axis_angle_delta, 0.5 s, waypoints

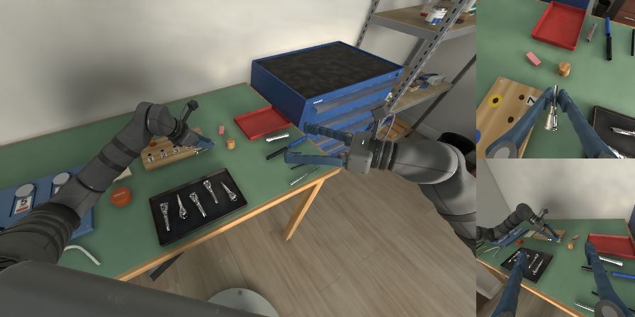R 484 -74 222, 35 90 -28, 93 -37 -4, 123. L 590 225 56, 49 -38 -78, -65 -76 -4, 10. Camera 96 15 574, 64 12 -75, 19 -98 0

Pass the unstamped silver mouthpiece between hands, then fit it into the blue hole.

right position: 2.4 5.7 -0.3; rotation: -0.56 -0.41 0.72 9.3; gripper: 4.9
left position: -0.3 -0.7 4.7; rotation: -0.62 0.43 0.66 34.5; gripper: 0.0
